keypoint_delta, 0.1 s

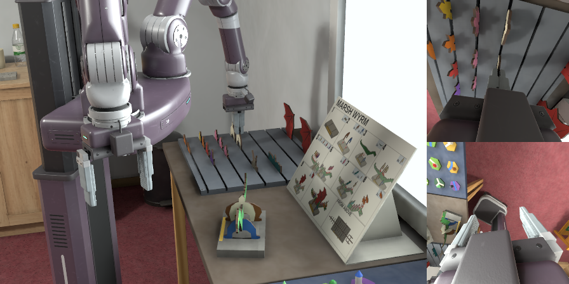R -181 431 933, 0 100 0, -85 0 -53, 94. L 60 660 1871, 0 100 0, 98 0 20, 4. Base. Camera 719, -1 35 94, 100 4 0

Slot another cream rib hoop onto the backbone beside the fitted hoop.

R500500500 L501467495496500499505500501 B500500500
